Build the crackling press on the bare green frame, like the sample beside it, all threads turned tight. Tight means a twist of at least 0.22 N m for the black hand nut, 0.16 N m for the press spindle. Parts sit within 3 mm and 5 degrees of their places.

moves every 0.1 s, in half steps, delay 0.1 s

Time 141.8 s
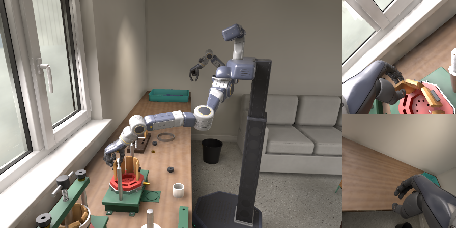C518 R553580731500600500414500551016t515531624i523563626m506562626r490540566l478539559e636576733 L437638492498600500599502488018t515470624i524437625m506436625r490458559l478459554e539585503

L502436512r500500504l500500503e502466487
L500436530r500500502l500500502
L498446560r500500502
L497460590l501500501
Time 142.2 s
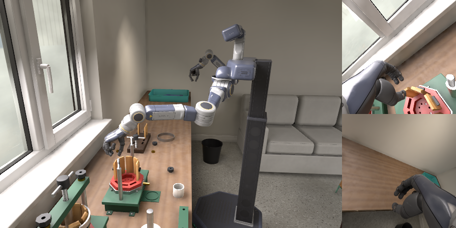C518 R553580731500600500414500551016t515531624i523563626m506562626r490540566l478539559e636576734 L437623499498600499599502488022t514472624i524435625m506435625r490459564l478460558e540578500

L501476606l501500501e496484497
L503484609r500501501e496486500
L503490609e487488505
L505496608502498499500e480490508
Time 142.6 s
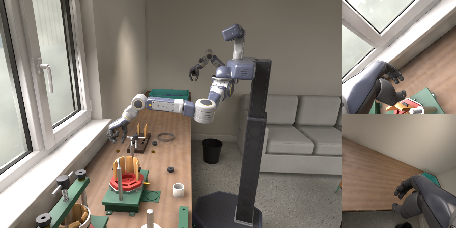C518 R553580731500600500414500551016t515531624i523563626m506562626r490540566l478539559e636576733 L437619523498600499599502488022t514472625i524435625m506435625r490460566l479460559e539575500

L508500609e477496512
L508502609e468494517
L509506608
L509506608
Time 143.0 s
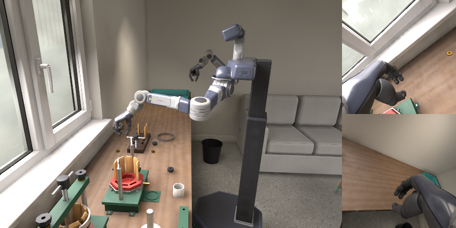C518 R553580731500600500414500551016t515531624i523563626m506562626r490540566l478539559e636576734 L438620544499600499599501489022t514472625i524435625m506435625r490460566l479460559e535574502

L512510609e456502532
L514514608e453498536
L513514606e452502541
L513516606e452506546
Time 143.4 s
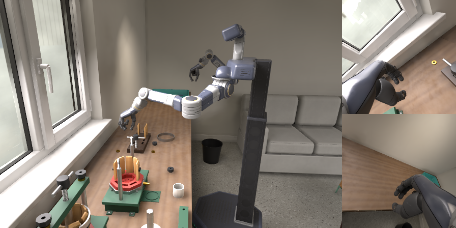C518 R553580731500600500414500551016t515531624i523563626m506562626r490540566l478539559e636576734 L442623571499600499599501489022t514472625i524435625m506435625r490460566l479460559e524574511

L515518605e451510553
L517522604e450512560
L517524604e452510564
L518524603500498500500e455512569
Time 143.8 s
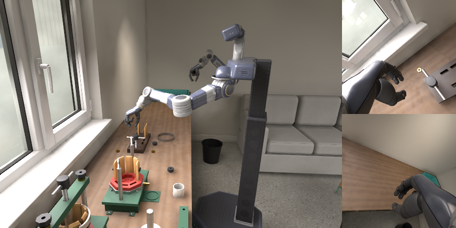C518 R553580731500600500414500551016t515531624i523563626m506562626r490540566l478539559e636576734 L445628595499600500599501489022t514472625i524435625m506435625r490460566l479460559e513576524

L520526602e460514573
L519528601502500499500e464516578
L519530601e469516582
L521532600500500500500e473516586
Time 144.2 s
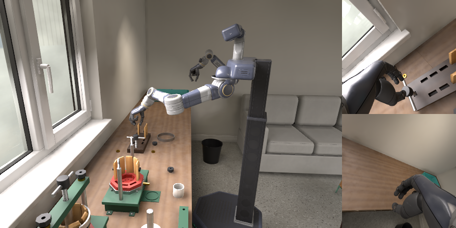C518 R553580731500600500414500551016t515531624i523563626m506562626r490540566l478539559e636576733 L449634615500600500599500490022t514472625i524435625m506435625r490460566l479460559e507579537

L523534599e479516588
L524534596e485514587
L522532585
L519530571
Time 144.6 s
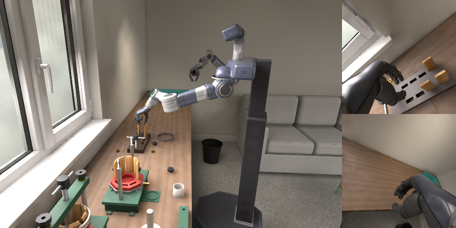C518 R553580731500600500414500551016t515531624i523563626m506562626r490540566l478539559e636576733 L454642637500600499599500490022t514472625i524435625m506435625r490460566l479460559e502582556

L515524553
L511516535502500499500
L507506517
hold
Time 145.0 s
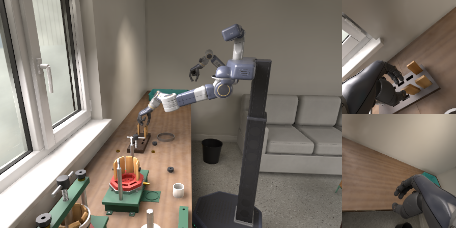C518 R553580731500600500414500551016t515531624i523563626m506562626r490540566l478539559e636576733 L457647649500600500600500490022t514472625i524435625m506435625r490460566l479460559e503585569

hold
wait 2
L501500497
L500500496
L499500494
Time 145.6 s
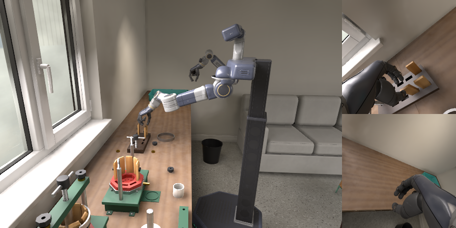C518 R553580731500600500414500551016t515531624i523563626m506562626r490540566l478539559e636576733 L457647649500600500600500490022t514472625i524435625m506435625r490460566l479460559e503585569

hold
hold
hold
L504518498e501502506
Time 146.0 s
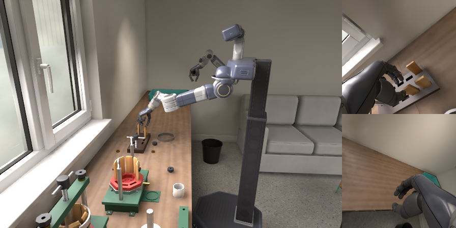C518 R553580731500600500414500551016t515531624i523563626m506562626r490540566l478539559e636576733 L456647648500600500599500490022t514472625i524435625m506435625r490460566l479460559e503586569

L504536498
L504540498
L504534498
L502518499
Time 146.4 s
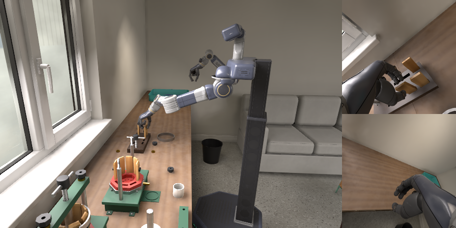C518 R553580731500600500414500551016t515531624i523563626m506562626r490540566l478539559e636576733 L457655648500600500600500490022t514472625i524435625m506435625r490460566l479460559e504589570

hold
L501498497
Lt501495500i500503500m500503501
Lt501494500i500504500m500504501
Li500504500m500504500
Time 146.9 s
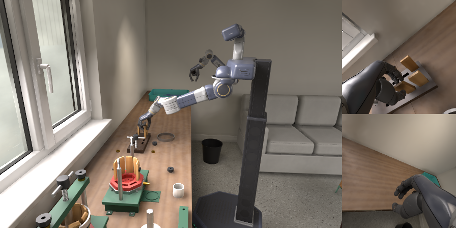C518 R553580731500600500414500551016t515531624i523563626m506562626r490540566l478539559e636576733 L457656648500600500600500490019t515470625i524436625m506436625r490460566l479460559e504589570

Lt500495500i500504500m500506500
Lt500495500i500504500m500506500
Lt500495500i500505500m500505500
Lt500500499i500505500m500501499
